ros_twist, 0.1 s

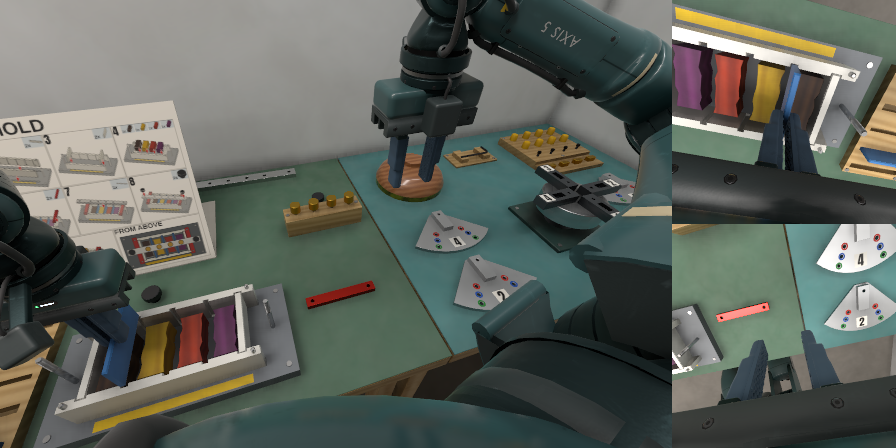R 328 -309 238, 0 -1 -100, -27 -96 1, 36. L 390 102 116, 0 -1 -100, 26 96 -1, 5. Base. Camera 99 -44 465, 61 -39 -69, -53 -85 0

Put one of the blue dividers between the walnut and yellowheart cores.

right_twist: {linear: {x: 0.000, y: 0.000, z: 0.000}, angular: {x: 0.00, y: 0.00, z: 0.00}}
right_gripper: {position: 0.036}
left_twist: {linear: {x: -0.002, y: 0.001, z: -0.025}, angular: {x: 0.00, y: 0.00, z: 0.00}}
left_gripper: {position: 0.000}
cmd_vel: {linear: {x: 0.000, y: 0.000}, angular: {z: 0.00}}
